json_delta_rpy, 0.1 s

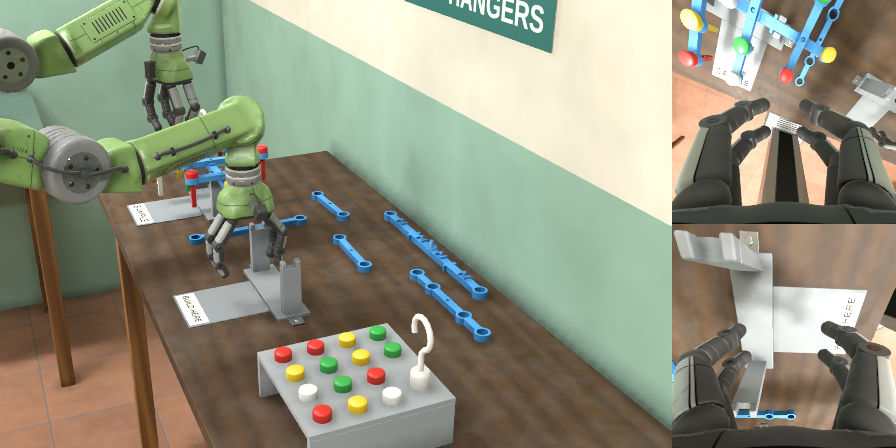R 532 -65 898, 0 0 -100, -100 0 0, 83, tips 18 -50 147, 18 50 147, -18 50 147, -18 -50 147. L 505 249 1060, 0 0 -100, 35 -94 0, 32, tips 18 24 146, 18 -24 146, -18 -24 146, -18 24 146. Base. Camera 65 -1349 1584, 41 81 -41, 89 -45 0

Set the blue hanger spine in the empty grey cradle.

{"right": {"position": {"x": -0.5, "y": -0.3, "z": 0.3}}, "left": {"position": {"x": -0.6, "y": -0.4, "z": 0.4}}, "base": {"forward": 21.5, "left": 3.8, "turn_left": -0.3}}
